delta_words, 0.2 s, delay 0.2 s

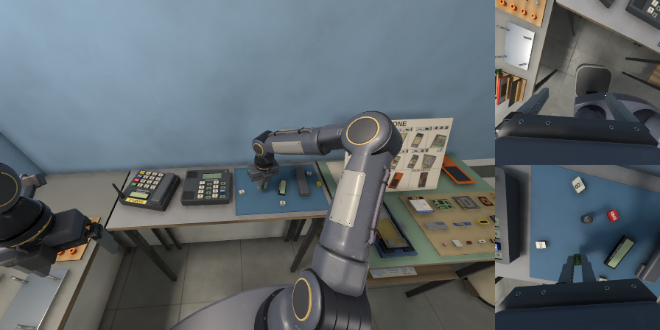R 59 650 508, 0 100 0, 93 0 36, 14. L -333 414 143, 0 100 0, 94 0 35, 110. Base. Camera 704, 0 72 69, 100 0 0

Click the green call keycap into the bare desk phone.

R left 88 up 32 away 15 ccw 39 close 14 L right 0 tipaway 0 B500500500
